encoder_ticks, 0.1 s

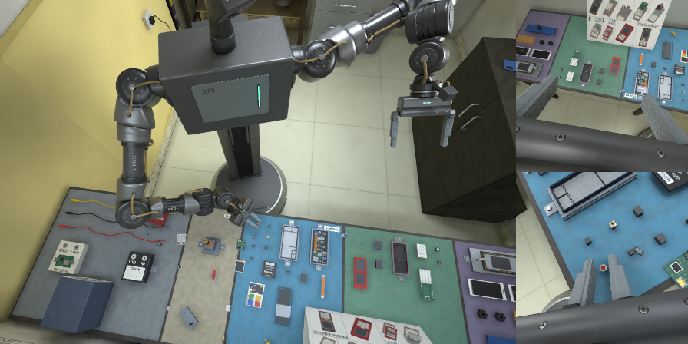R joints 53 23 -114 108 1 -48 -109, 402 8 32, 41 53 -74, 79 -62 0, 18. L joints 55 112 -20 144 -66 7 -60, 369 474 504, 71 -5 -70, -26 -94 -20, 110. Torso joints 856. Base. Camera 644 2 1113, -40 5 -91, 17 98 -3
2647,2314,755,3272,2057,1503,811,18,2674,3317,1822,3681,1303,2129,1364,110,856,0,0,2048

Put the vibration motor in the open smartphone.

2640,2305,754,3252,2063,1514,808,18,2675,3317,1820,3681,1303,2129,1363,110,857,0,0,2048
